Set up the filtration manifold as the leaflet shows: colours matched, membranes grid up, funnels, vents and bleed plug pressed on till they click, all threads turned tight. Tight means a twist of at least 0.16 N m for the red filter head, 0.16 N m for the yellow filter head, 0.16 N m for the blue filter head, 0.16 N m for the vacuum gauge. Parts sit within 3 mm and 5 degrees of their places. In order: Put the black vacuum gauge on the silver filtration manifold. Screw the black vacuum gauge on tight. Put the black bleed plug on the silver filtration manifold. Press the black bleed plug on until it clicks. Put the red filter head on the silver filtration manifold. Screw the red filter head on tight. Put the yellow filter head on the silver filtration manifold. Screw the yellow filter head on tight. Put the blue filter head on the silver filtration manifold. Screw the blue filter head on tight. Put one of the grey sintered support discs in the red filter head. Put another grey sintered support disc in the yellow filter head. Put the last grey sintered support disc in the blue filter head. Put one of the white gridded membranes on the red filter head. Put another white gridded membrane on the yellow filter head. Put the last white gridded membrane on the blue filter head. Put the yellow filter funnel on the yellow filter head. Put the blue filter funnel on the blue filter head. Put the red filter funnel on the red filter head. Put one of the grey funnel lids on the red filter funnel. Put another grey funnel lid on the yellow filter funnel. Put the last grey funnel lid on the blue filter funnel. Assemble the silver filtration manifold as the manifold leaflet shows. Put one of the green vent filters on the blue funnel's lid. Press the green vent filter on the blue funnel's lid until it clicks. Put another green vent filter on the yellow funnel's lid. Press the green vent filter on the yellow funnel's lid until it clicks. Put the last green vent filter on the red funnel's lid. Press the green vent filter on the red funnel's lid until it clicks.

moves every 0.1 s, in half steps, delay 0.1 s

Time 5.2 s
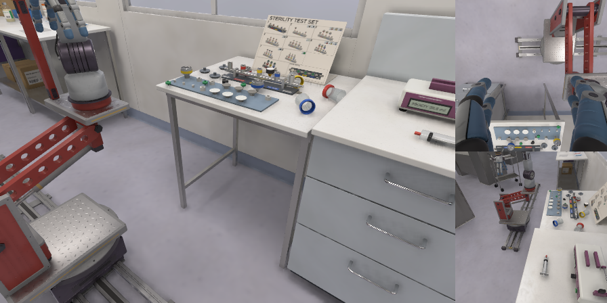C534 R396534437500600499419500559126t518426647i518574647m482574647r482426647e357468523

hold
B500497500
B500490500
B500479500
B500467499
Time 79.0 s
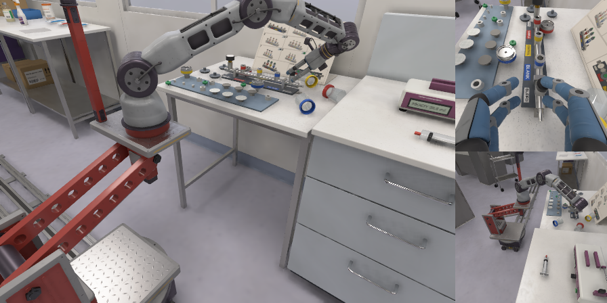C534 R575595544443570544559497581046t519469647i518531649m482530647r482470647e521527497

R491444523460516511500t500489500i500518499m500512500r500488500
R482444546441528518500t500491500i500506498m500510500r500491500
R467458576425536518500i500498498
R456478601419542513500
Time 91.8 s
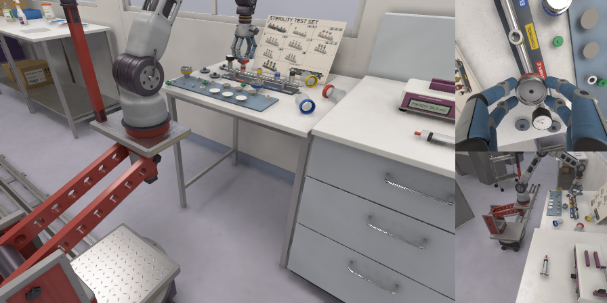C534 R522589591500600500421500438041t518472647i518529646m482529646r482471646e467488524

Rt500505500i500495500m500495500r500505500
Rt501500500i500495500m500501500r500505500
Rt500502499i500497499m500496499r500503499
Rt500507498i500491498m500490498r500508498
Rt500508498i500490497m500488497r500509497
Rt500508498i500489497m500488497r500511497
Rt500508498i500487497m500487497r500512497
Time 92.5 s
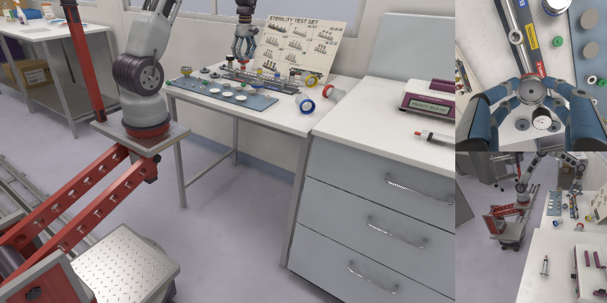C534 R522589591500600500421500438035t519475646i518526646m482526646r482474646e467488524

Rt500509497i500486496m500486496r500514496
Rt500510497i500484495m500485495r500515495
Rt500511497i500483495m500483495r500517495
R500502500500524500500i500482494m500482494r500518494
R500502500500568500500t499512496i500480493m500481494r500519494
R500502500500606500500t499513496i500479493m500480493r500520493
R500502500498620500500
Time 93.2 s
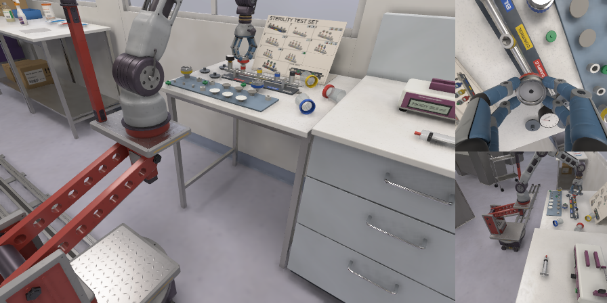C534 R521589591500600500401500484035t519476646i518526646m482526646r482474646e467487524

R500502500498622500500
R500502500498620500500
R500502500500622500500
R500502500498622500500
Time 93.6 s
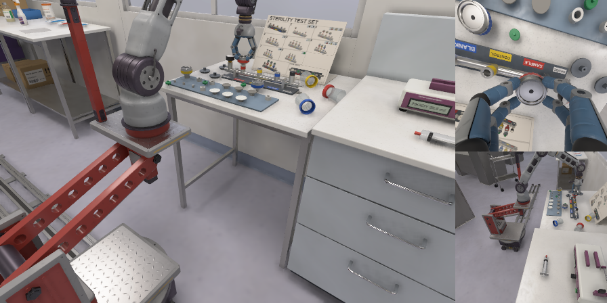C534 R521589591500600501422500563035t519476646i518526646m482526646r482474646e467487524

R500502500498622500500
R500502500498620500500
R498502500498620500500
R498502500498620500500
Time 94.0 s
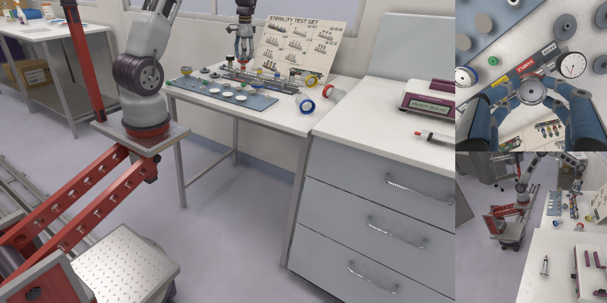C534 R521589591500600500484500599035t519475646i518526646m482526646r482474646e467487524

R498502500498622500500
R500502500498622500500
R500502500498622500500
R500502500498620502500
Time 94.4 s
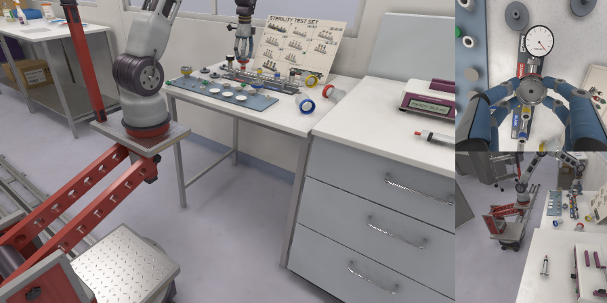C534 R521589591501600501563499578035t519475646i518526646m482526646r482474646e467487524

R498502500498620502500
R498502500498622502500
R498502500498622502500
R500502500498622502500
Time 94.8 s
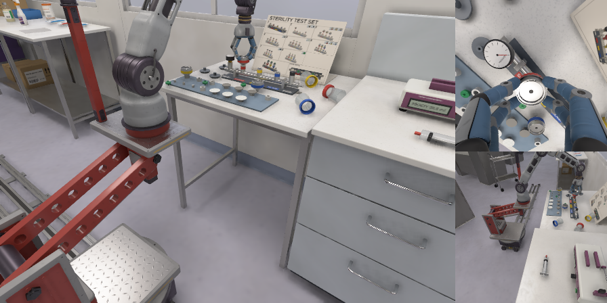C534 R521589591501600501600499495035t519475646i518526646m482526646r482474646e467487524

R500502500498620502500
R500502500498620502500
R500502500500620502500
R500502500500622502500
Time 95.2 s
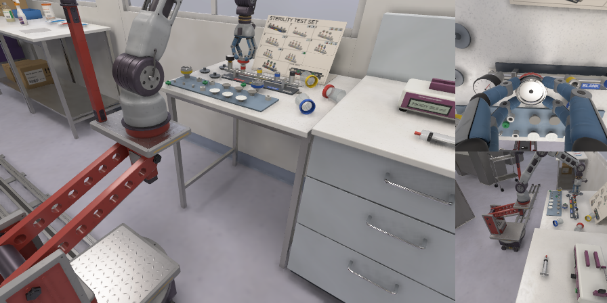C534 R521589591500600500572500430035t519475646i518526646m482526646r482474646e467488524

R500502500500622500500
R500502502498622500500
R500500500500620502500
R500500500500620502500
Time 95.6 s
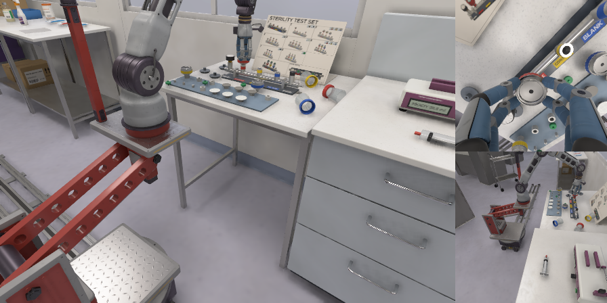C534 R521589591500600500496500400034t519476646i518526646m482526646r482474646e467488524

R500500500500596500500
R500500500500552500500
R500500500500516500500
hold
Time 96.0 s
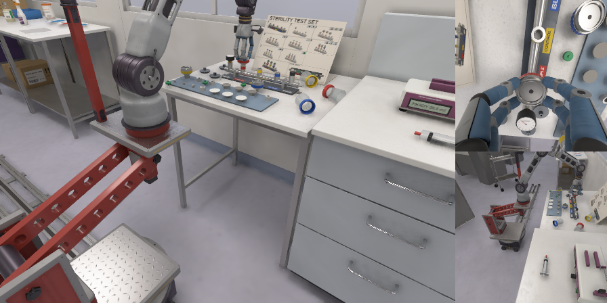C534 R522589591500600500454500411034t519476646i518526646m482526646r482474646e467488524

hold
Rt500510497i500485496m500485496r500515496
Rt500503499i500495499m500495499r500505499
Rt500499500i500501500m500501500r500499500
hold
Rt500499500i500501500m500501500r500498500
Rt500499500i500501500m500501500
Rt500497500i500503500m500503500r500496500
Rt500494500i500506500m500506500r500495500
Rt500494500m500505500r500496500
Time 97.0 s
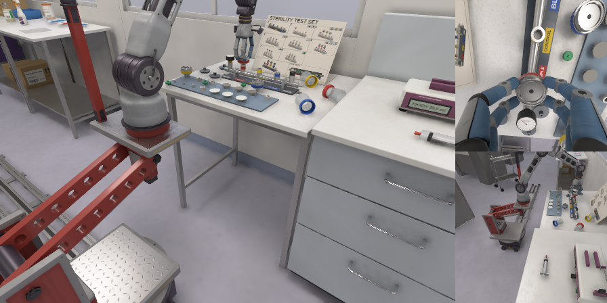C534 R522589591500600500454500411041t519472646i518529647m482529646r482471646e467488524

Rt500497500i500503500m500502500
R500500500500492500500
R498500500500450500500
R498500502502404500500
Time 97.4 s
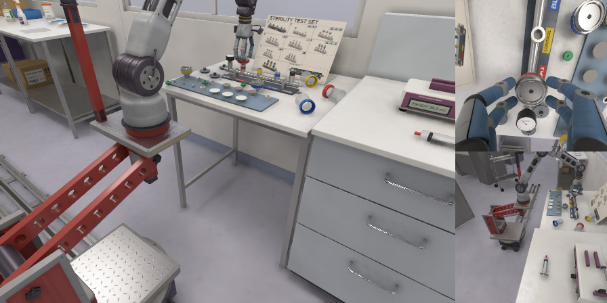C534 R521589591500600500458500409049t519468646i518533647m482532646r482468646e467488524

R498500502502378500500
R500500500502372500500
R500500500500372500500
R500500500500372500500
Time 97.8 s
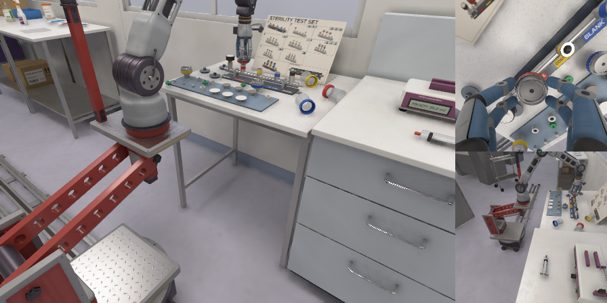C534 R521589591500600500538500408049t519468646i518533647m482532646r482468646e467488524

R500500500502370500500
R500500500502370502500
R502500500502370500500
R502500500500372500500
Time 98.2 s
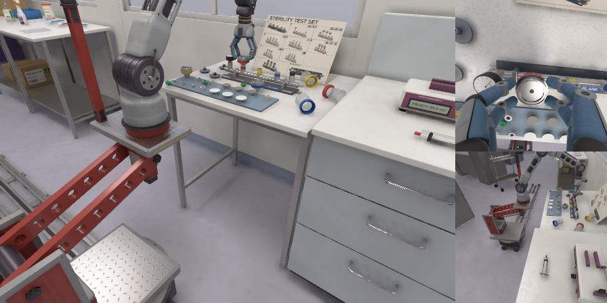C534 R521589591500600500596500472049t519468646i518533647m482532646r482468646e467488524

R500500498500372500500
R500502500500372500500
R500500500502370502500
R500500502502370502500
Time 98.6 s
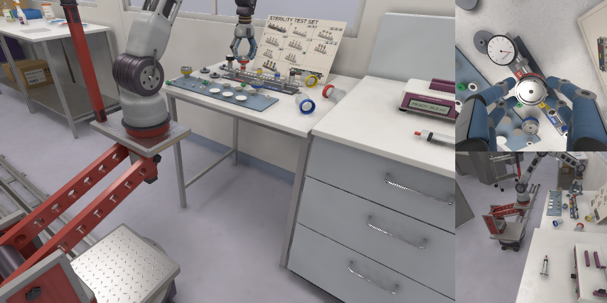C534 R521589591501600500582500557049t519468646i518533647m482532646r482468646e467488524

R500500500502370500500
R500500500502372500500
R500498500500372500500
R500500502500370500500
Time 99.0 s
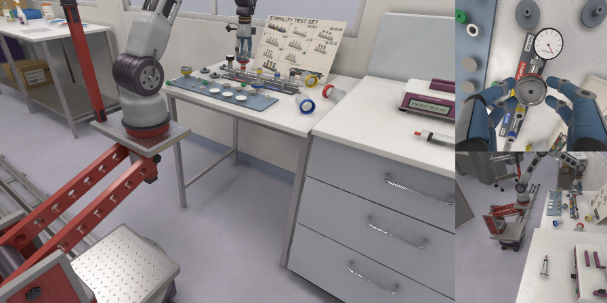C534 R521589591500600500507500600049t519468646i518533647m482532646r482468646e467488524

R498500500502370500500
R500500500502380500500
R500500500500420500500
hold
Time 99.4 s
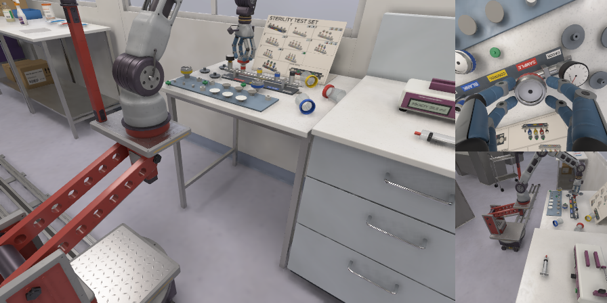C534 R521589591500600500430500571049t519468646i518533647m482532646r482468646e467488524

hold
hold
Rt500503500i500497500m500497500r500503500
Rt500504500i500495500m500495500r500505500
Rt500504500
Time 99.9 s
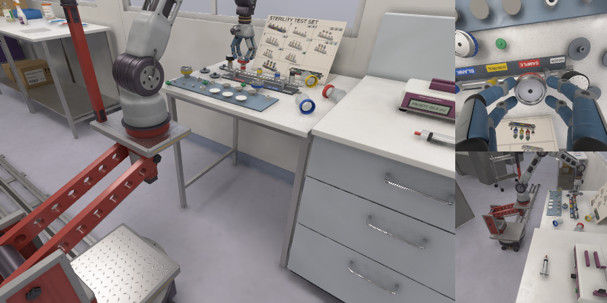C534 R521589592500600500425500567046t519469646i518532647m482531646r482469646e467488525

Rt500504500i500495500m500495500r500505500
Rt500499500i500495500m500495500r500499500
R500500500t500499500i500495500r500499500
Rt500501500i500499500m500499500r500501500
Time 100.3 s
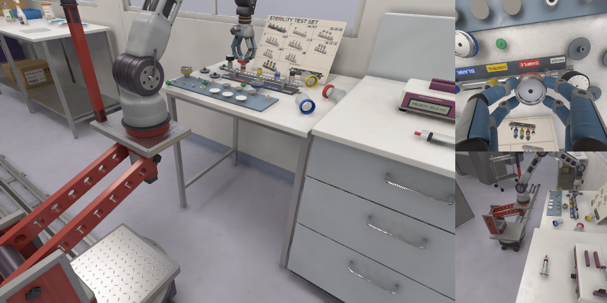C534 R521589592500600500426500567039t519471646i518526647m482526647r482471647e467488525

Rt500507499i500492498m500493498r500510498
R500500500500524500500m500492498
R500500500500566500500t500507499i500491498
R500502500500602500500t500507499i500490498m500490498r500510498
R502502500498616500500t500508498i500489497m500489497r500511497
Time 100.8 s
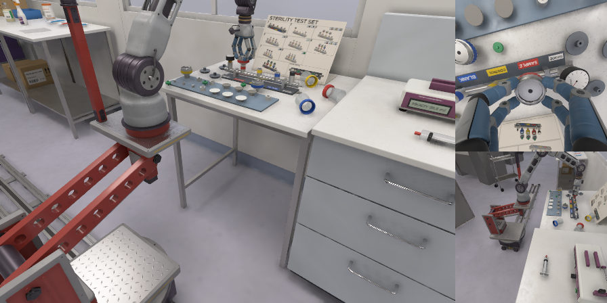C534 R521589592500600500447500585036t519473647i518525646m482525646r482473646e467488524

R502502500498618500500t500509498i500488497m500488497r500513497
R500502500498618500500t500509497i500486496m500486496r500514496
R500502500500618500500t499510497i500485496m500485496r500516496
R500502500500616500500t499511496i500484495m500484495r500517495
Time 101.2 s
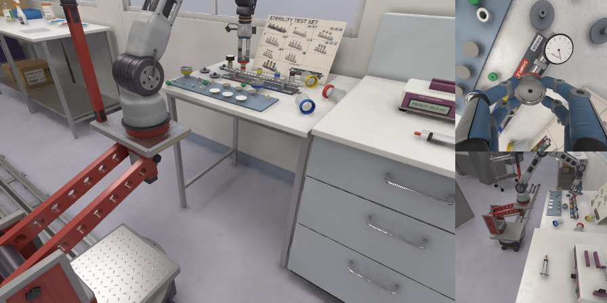C534 R522589592500600500526500597035t519474647i518525646m482525646r482473646e467488525

R500502500498616500500t499512496i500483494m500482494r500518494
R500502500498618500500t500513496i500481494m500481494r500520494
R500502500498618500500i500480493m500480493
R500502500500618500500
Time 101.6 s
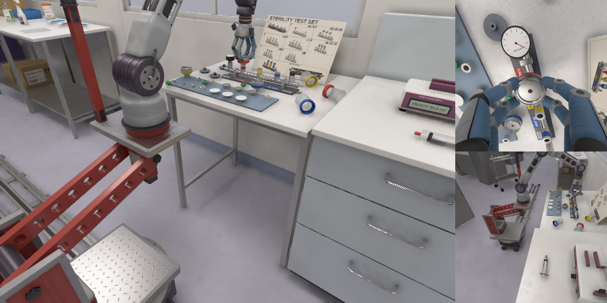C534 R522589591501600500588500548035t519474646i518525646m482524646r482473646e467488524

R500502500500618500500
R500502500500618500500
R500502500498616502500
R500502500500616502500
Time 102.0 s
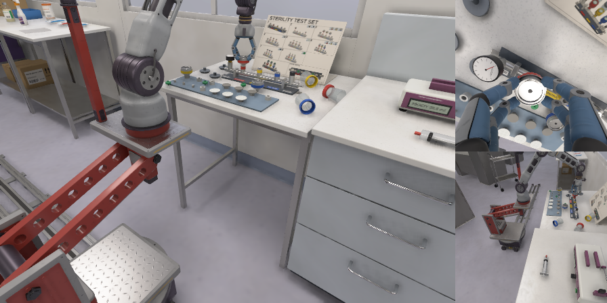C534 R522589591500600500595500469034t519474646i518524646m482524646r482473646e467488524

R500502500500618500500
R498502500500618500500
R500502502498618500500
R500502502498618500500
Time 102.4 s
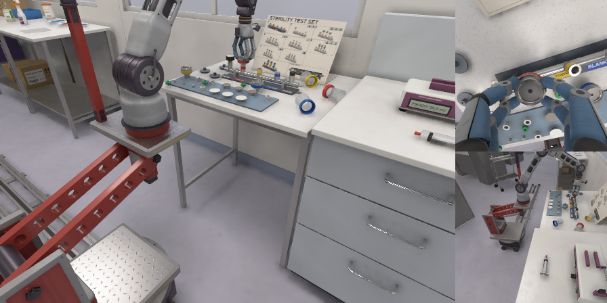C534 R521589591500600500543500410034t519474646i518525646m482524646r482473646e467488524

R500502502498618500500
R500502502500618500500
R500502500500594500500
R500502500500550500500
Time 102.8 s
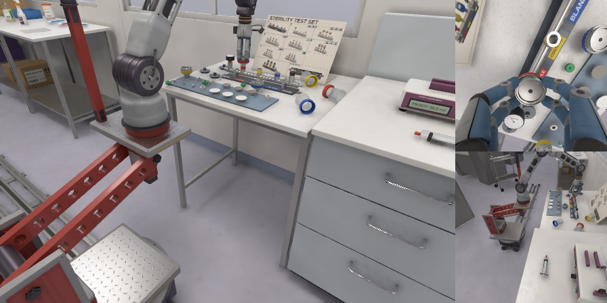C534 R521589591500600500465500406034t519475646i518525646m482525646r482473646e467487524

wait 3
Rt500507498i500490497m500490497r500511497
Rt500499500i500499500m500499500r500501500
Ri500501500m500501500r500499500
Rt500499500m500501500
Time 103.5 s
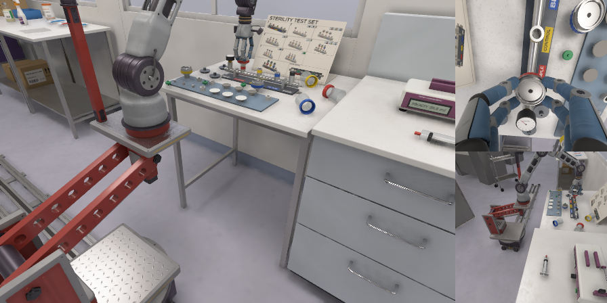C534 R521589591500600500453500412037t519473646i518526646m482526647r482473646e467487524

Ri500501500m500501500r500499500
Rt500499500i500501500m500501500r500498500
Rt500495500i500506500m500506500r500494500
Rt499494500i500507500m500508500r500494500
Rt499494500
Rt499498500i500503500m500503500r500499500
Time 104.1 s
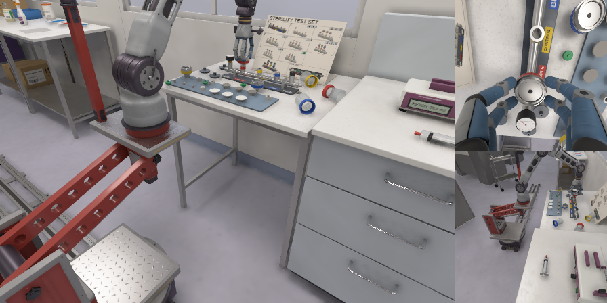C534 R521590591500600500453500412050t519467646i518533646m482533647r482467646e467488524

R500498502500474500500i500501500r500501500
R500498502500426500500t500501500i500499500m500499500
R500500502500388500500
R500500500502372500500
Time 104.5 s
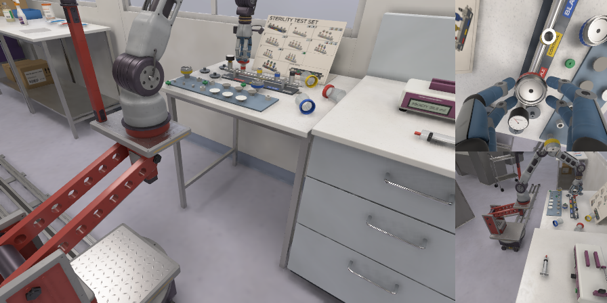C534 R521589591500600500505500400049t518467646i518532646m482533647r482467646e467488525

R500500500502370500500
R500500500502372500500
R500500502502372500500
R500500500502372500500
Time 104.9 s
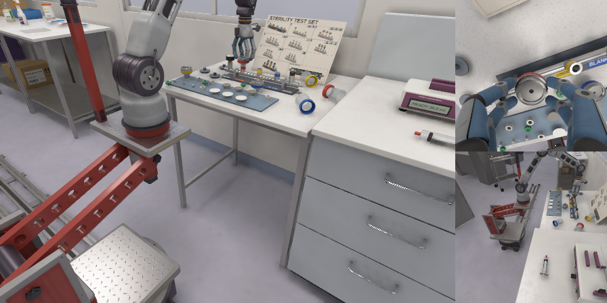C534 R521589591500600500581500441049t518467646i518532646m482533647r482468646e467488524

R500500500500370500500
R500500500500370500500
R500500500502370500500
R500500500502372502500
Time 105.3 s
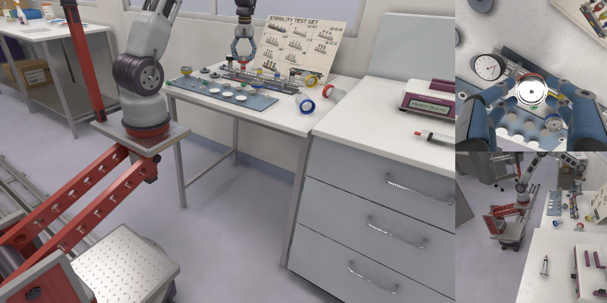C534 R521589591500600500599500516049t518467646i518532646m482533647r482468646e467488524

R502500500500372500500
R502500502500370500500
R500500500502370500500
R500500500502372502500
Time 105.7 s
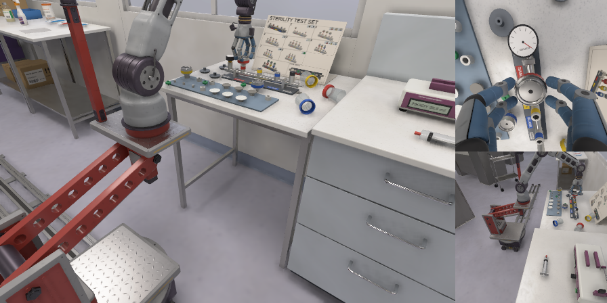C534 R521589592500600500549500587049t518467646i518532646m482533647r482468646e467488525

R500500500502372500500
R500500500500370500500
R498500500500370500500
R500500500500370500500
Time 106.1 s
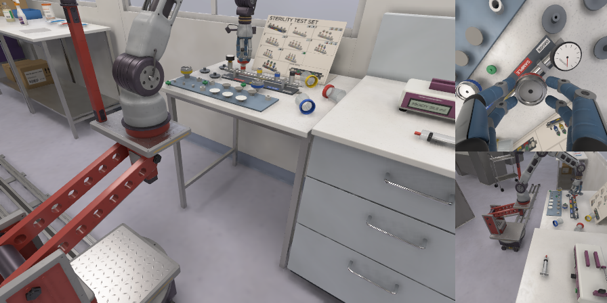C534 R521589591500600500453500588049t518467646i518532646m482533647r482468646e467488525

R500500500502398500500
R500500500500446500500
R500500500500484500500
hold
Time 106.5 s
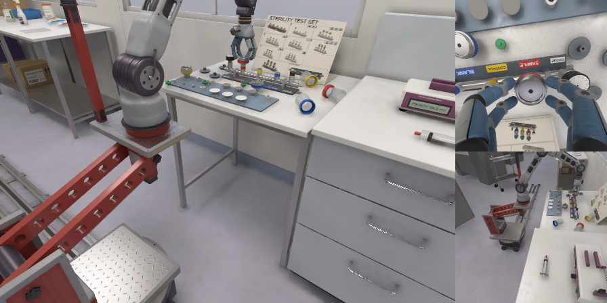C534 R521589591500600500425500567049t518467646i518532646m482533647r482468646e467488524

hold
Rt500501500i500499500m500498500r500501500
Rt500504500i500495500m500495500r500505500
hold
Rt500504500i500495500m500495500r500505500
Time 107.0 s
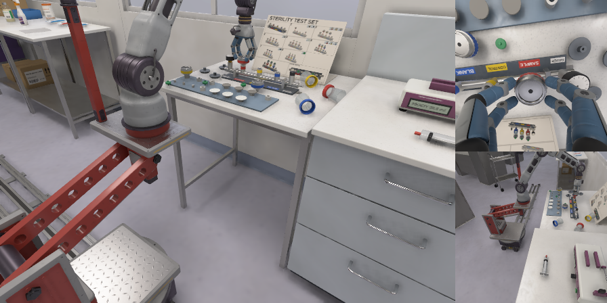C534 R521589591500600500426500567042t518470646i518528646m482529647r482471646e467488524

Rt500504500i500495500m500495500r500505500
Rt500504500i500495500m500495500r500499500
Rt500502500i500496499m500496499r500504499
Rt500505499i500491498m500492498r500509498
R500500500500508500500t500506498m500491497r500511497
R500502500500550500500t500508498i500489497m500490497r500512497
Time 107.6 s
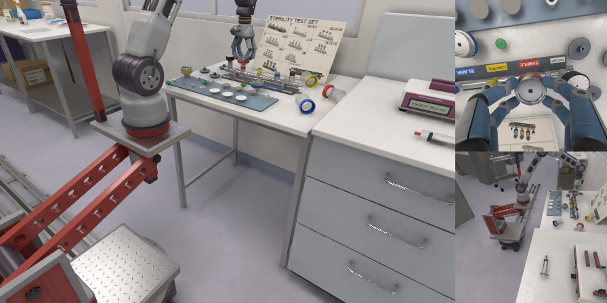C534 R521589591500600500427500568038t519472646i518526646m482525646r482473646e467488524

R500502500498596500500t500509498i500488497m500489497r500512497
R500502500498622500500t500509498i500486496m500487497r500514497
R500502500498628500500t500510497i500485495m500486496r500515496
R500502500500630500500t500511497i500484495m500485496r500517496
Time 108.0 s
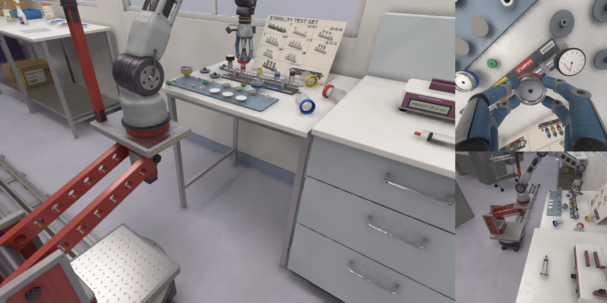C534 R521589591500600500492500600036t519473646i518525646m482525646r482473646e467488525

R500502500500630500500i500483495m500483495r500518495
R500502500500630500500t499512496i500482494m500482494r500520494
R500502500498628500500t499513496i500480494m500481494r500521494
R500502500498628500500
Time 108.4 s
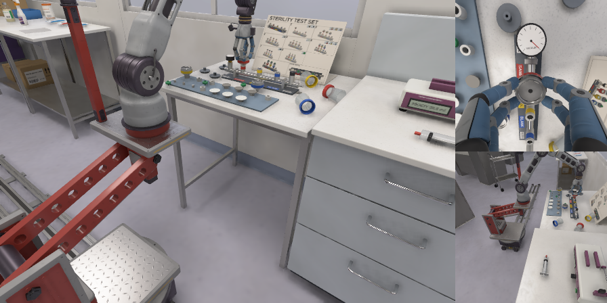C534 R522589591501600500573500569035t519474646i518525646m482525646r482473646e467488525

R500502500500630500500
R500502500500630500500
R500502500500630500500
R500502500500628500500
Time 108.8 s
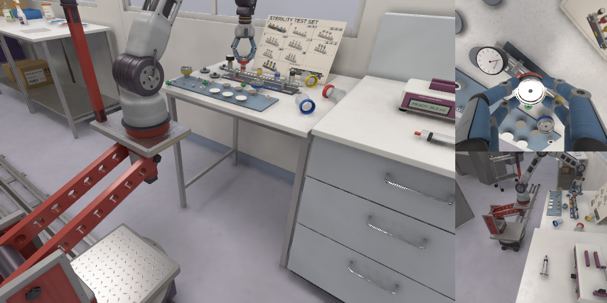C534 R522589591500600500599500486035t519474646i518525646m482525646r482474646e467488525

R500502502500630500500
R500502502500630500500
R500502502500630500500
R500502500500628500500
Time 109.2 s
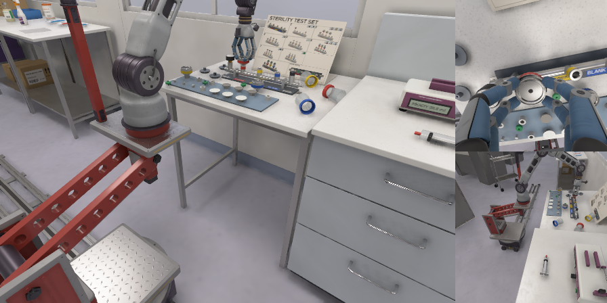C534 R521589591500600500541500409035t519475646i518525646m482525646r482474646e467488524

R500502500500628500500
R500502500498630500500
R500502502498622500500
R500502500500580500500
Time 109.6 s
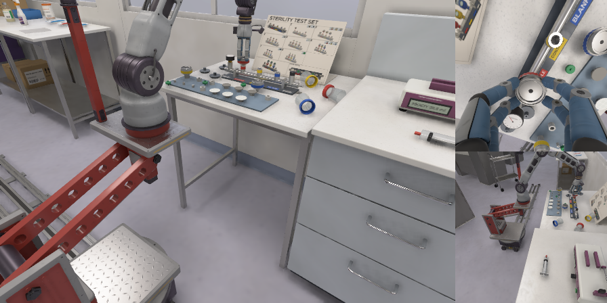C534 R521589591500600500467500406035t519475646i518526647m482525647r482474646e467488524

R500502500500534500500i500479493m500479493
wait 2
Rt500509497i500484495m500484495r500515495
Rt500503499i500495499m500495499r500505499
Rt500499500i500501500m500501500r500499500
hold
Rt500499500i500501500m500501500r500499500
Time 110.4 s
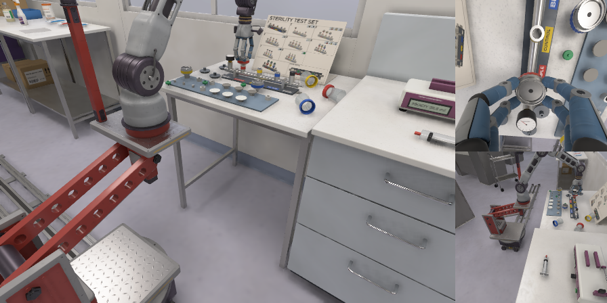C534 R521590591500600500453500412039t519473646i518527647m482527647r482473646e467488524

Ri500501500m500501500r500499500
Rt500497500i500503500m500503500r500497500
Rt499495500i500506500m500507500r500494500
Rt499494500i500506500m500507500r500494500
Ri500503500m500504500r500497500
R500500500500492500500t500499500m500501500
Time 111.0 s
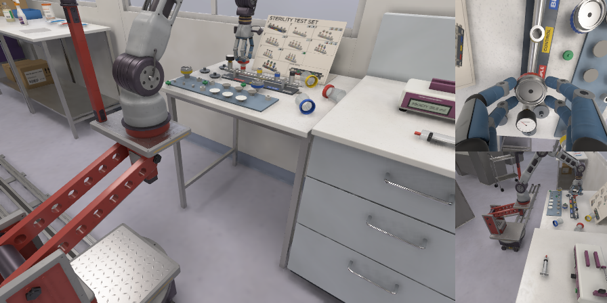C534 R521590591500600500453500412049t518467646i518533647m482533647r482467646e467488524

R500500500500450500500
R500500502500404500500m500499500
R500500502502378500500
R500500500502372500500
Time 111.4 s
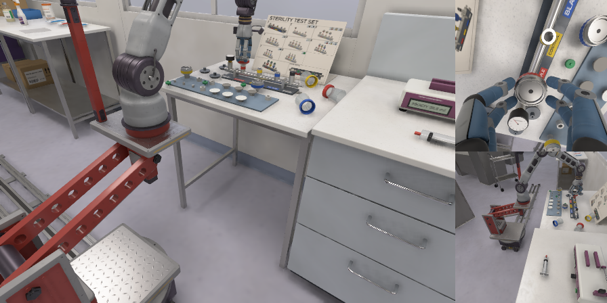C534 R521590591500600500494500400050t518467646i518533647m482533647r482467646e467488525

R500498500502370500500
R500498500502370500500
R500500500502372500500
R500500500500372500500
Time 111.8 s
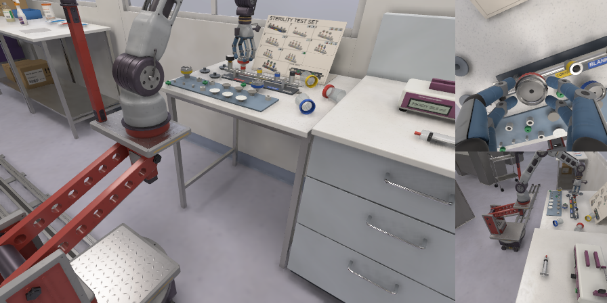C534 R521590591500600500574500433050t518467646i518533647m482532647r482467646e467488524

R500500500500370500500
R500500500502370500500
R500500500502372502500
R500500500500372500500
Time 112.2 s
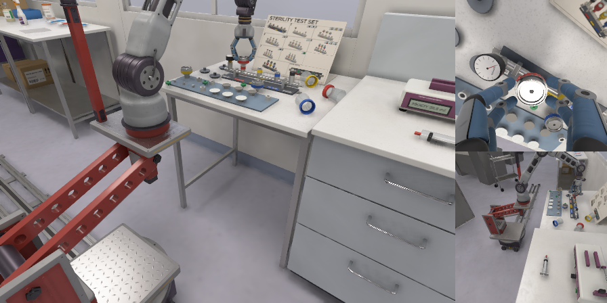C534 R521590591500600500599500516050t518467646i518533647m482532647r482467646e467488524

R500500500500370500500
R500500500502370500500
R500500502502372502500
R500500500500372500500
